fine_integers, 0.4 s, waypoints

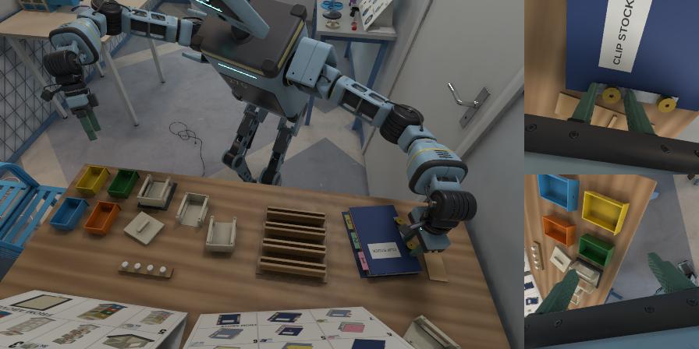R 633 -244 962, 23 34 -91, -50 -76 -41, 100. L 388 754 850, 0 0 -100, -81 -58 0, 38. Base. Camera 913 569 1583, -54 -33 -78, -54 84 2
63343,-24430,96199,-26174,7828,-1725,10014,38755,75376,85046,-27963,14319,85,3820,0,0,0

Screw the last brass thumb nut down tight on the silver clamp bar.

63339,-24431,96201,-26173,7829,-1723,10014,38756,75373,85029,-28242,13776,95,20,-9,-1,-1
